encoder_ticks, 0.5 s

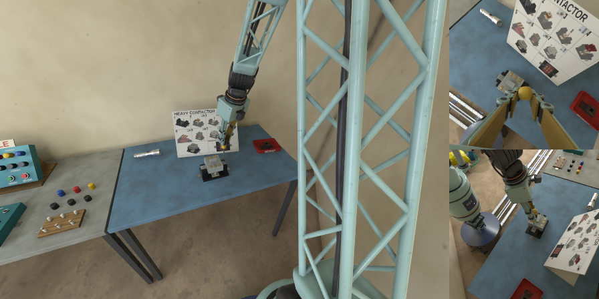R joints 9 22 118 16 27 -47, 733 -68 241, 26 9 -96, 41 -91 3, 32. Torso joints 143. Base. Head -20 38. Camera 60 181 725, 74 -27 -61, -34 -94 0
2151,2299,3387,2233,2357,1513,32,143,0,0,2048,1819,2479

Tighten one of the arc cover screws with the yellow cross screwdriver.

2111,2295,3400,2073,2320,1989,0,143,0,0,2048,1819,2479
